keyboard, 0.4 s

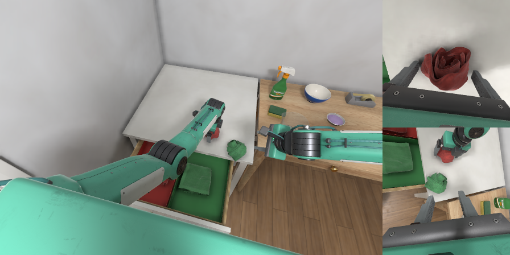R 261 576 384, -24 78 58, 21 -54 82, 50. L 113 791 584, 3 100 9, 36 -9 93, 110. Base. Head 14 52. Camera 1575, 0 79 61, 100 0 0

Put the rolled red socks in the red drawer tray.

L> a1 r2
